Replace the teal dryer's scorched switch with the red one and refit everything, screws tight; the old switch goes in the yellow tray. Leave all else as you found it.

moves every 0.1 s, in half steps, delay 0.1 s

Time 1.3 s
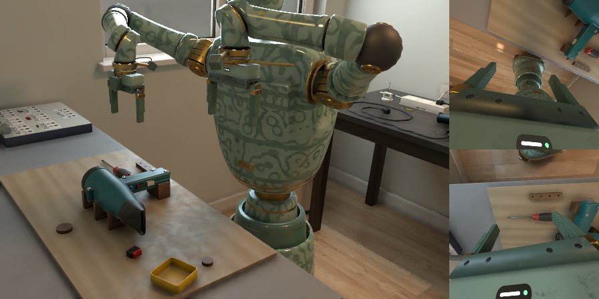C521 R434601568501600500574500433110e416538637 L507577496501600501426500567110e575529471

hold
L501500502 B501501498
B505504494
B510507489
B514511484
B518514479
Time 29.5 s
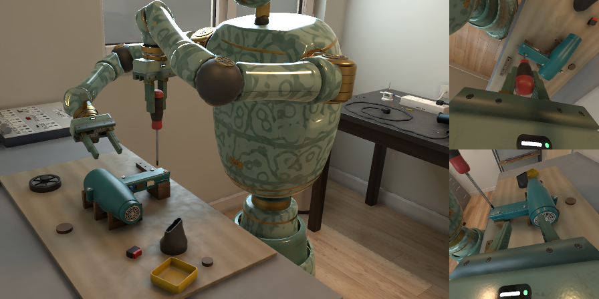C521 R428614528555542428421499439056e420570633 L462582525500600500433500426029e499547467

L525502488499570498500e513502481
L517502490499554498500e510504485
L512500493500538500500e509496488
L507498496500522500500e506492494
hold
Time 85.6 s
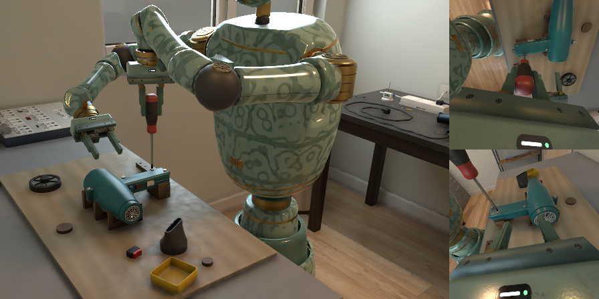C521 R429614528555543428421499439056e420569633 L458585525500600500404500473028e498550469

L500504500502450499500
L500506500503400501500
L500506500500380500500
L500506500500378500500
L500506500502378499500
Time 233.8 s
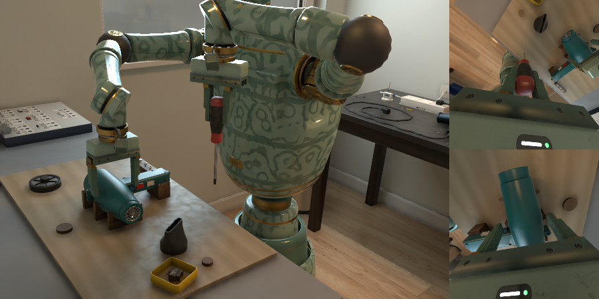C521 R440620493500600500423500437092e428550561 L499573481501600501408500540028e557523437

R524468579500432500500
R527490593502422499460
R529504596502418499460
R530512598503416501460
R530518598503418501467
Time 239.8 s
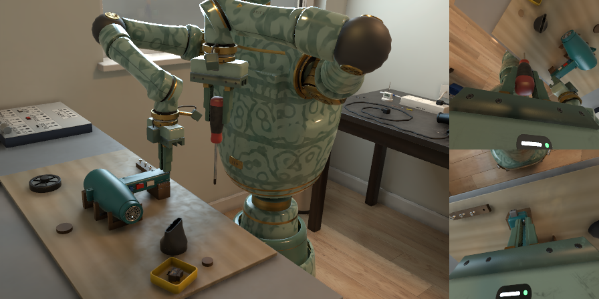C521 R467621522500600500561500421016e423539573 L499573481501600501408500540028e557523437

R500498500
R500498500
R501490502
R498484508
R480488546
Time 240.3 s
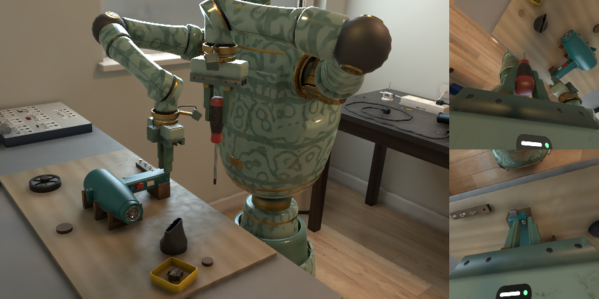C521 R467621522500600500561500421017e423538573 L499573481501600501408500540028e557523437

R460500587
R450516606
R453530604
R463540585
R473544561
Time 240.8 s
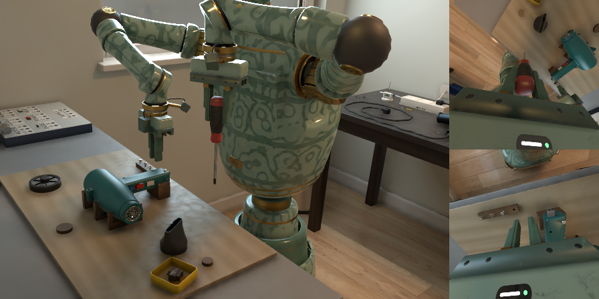C521 R457623543500600499561499421017e416538595 L499573482501600501408500540028e557523437

R481536540
R489524525
R495512512
hold
R501500502
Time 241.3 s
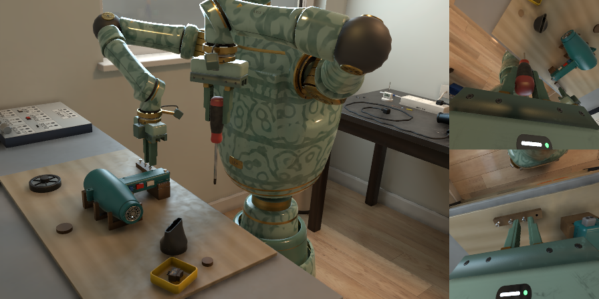C521 R452631553500600500561500421017e415542605 L499573481501600500408500540028e557523437

hold
hold
R498508501
R497516499
R499518498
R500514500
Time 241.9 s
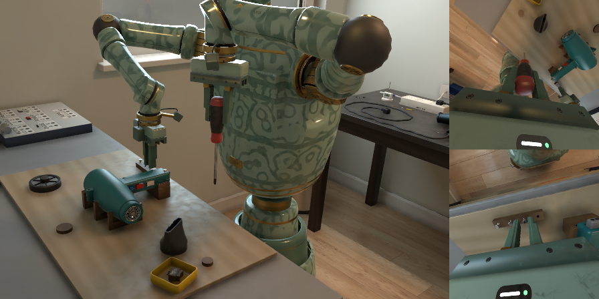C521 R452633553500600500561500421017e414543605 L499573481501600500408500540028e557523437

R500508500
hold
hold
R501498502500500500490
hold
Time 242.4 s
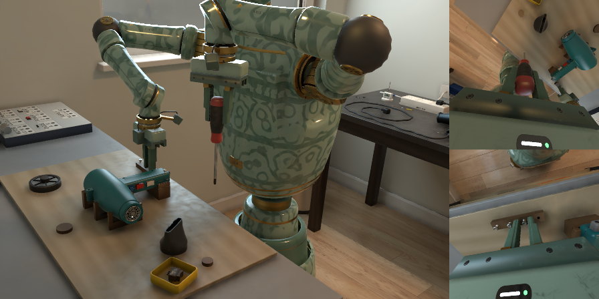C521 R452635553500600500561500421014e414545604 L499573481501600501408500540028e557523437

hold
R502500499
R502498499500500500497
R500492500
R500486500
R501478502
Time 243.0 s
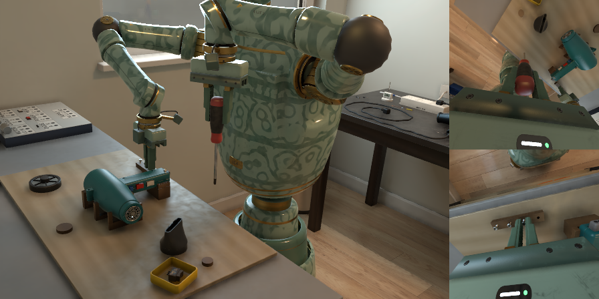C521 R452634553500600500561500421008e414544604 L499573481501600501408500540028e557523437

R502468499
R502444492
R505422481
R510428457
R515446434
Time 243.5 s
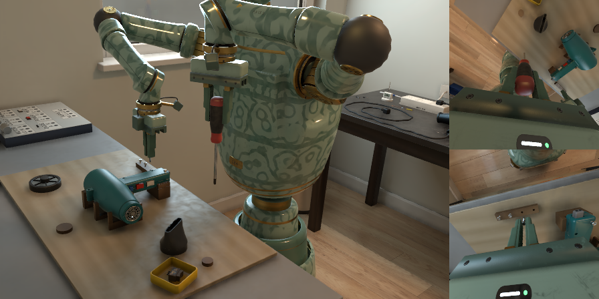C521 R452622551500600500561500421008e416537606 L499573481501600500408500540028e557523437

R517470417
R519488411
R518500421
R513504438
R509504458
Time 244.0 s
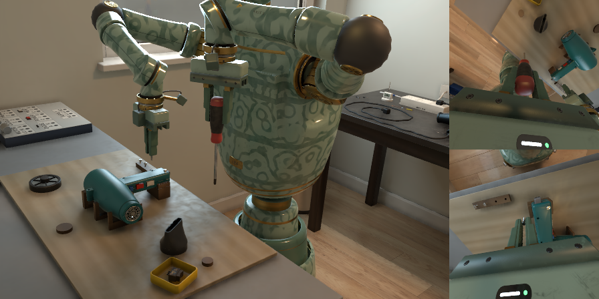C521 R456614530500600501561501421008e419533586 L499573481501600500408500540028e557523437

R506500474
R504500486
hold
hold
hold
